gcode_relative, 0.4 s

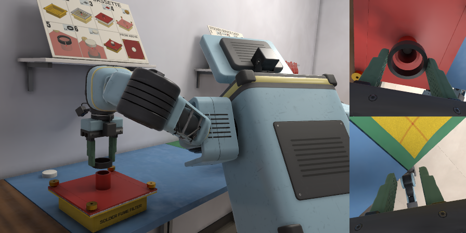R 397 -199 91, 0 -1 -100, -9 -100 1, 35. L 165 524 154, 1 1 -100, 46 -89 -1, 57. Base. Camera -659 612 410, 93 -34 -15, -34 -94 4

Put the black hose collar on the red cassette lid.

T2 G91 G1 X-2.4 Y-2.5 Z0.5 A0.0 B0.0 C0.0 S54.2
